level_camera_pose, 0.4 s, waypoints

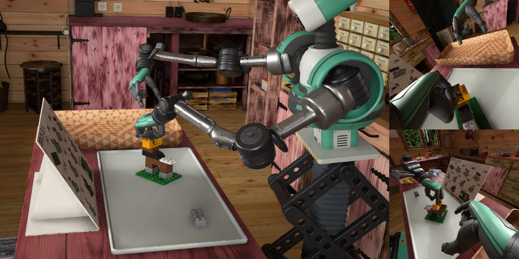R -138 499 1798, 48 79 -39, -65 2 -76, 54, tips 15 0 124, 15 94 125, 6 43 74, -10 40 66, -22 39 59. L -116 583 1607, 4 96 29, 80 14 -59, 0, tips 22 -44 81, 17 -49 125, 6 -43 75, -10 -41 66, -23 -39 60. Base. Camera 711, 1 32 95, 100 -4 0
R465625699548579461435502424054t500500500i500500500m500500500r500500500l500500500 L471646652504596529580514441000t500500500i500500500m500500500r500500500l500500500 B500500500

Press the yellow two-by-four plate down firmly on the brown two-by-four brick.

R465625699547579461436501424054l500500499 L472637651504596529580514441000t500499500r500501501l500501502
